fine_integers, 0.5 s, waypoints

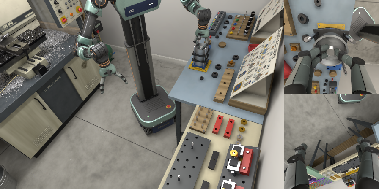R 437 -362 1097, 12 2 -99, 0 100 2, 126, tips 0 -75 146, 12 74 147, -12 74 147. L 321 325 1007, 0 0 -100, -81 -59 0, 12, tips 0 14 145, 12 -14 146, -12 -15 146. Base. Camera 1262 -433 1866, -65 18 -74, 41 90 -15
43715,-36193,109743,-22,30245,353,12610,0,-7490,14558,1151,7365,14673,-1152,7365,14673,32092,32466,100673,27972,-14279,46,1158,0,1407,14500,1151,-1435,14594,-1151,-1486,14615,0,0,0

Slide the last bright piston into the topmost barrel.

43744,-36162,109732,-20,30246,350,12610,0,-7487,14560,1152,7360,14675,-1151,7360,14675,32124,32469,100959,27963,-14270,45,1851,0,1785,14511,1151,-1854,14622,-1152,-1884,14629,1,-3,-1
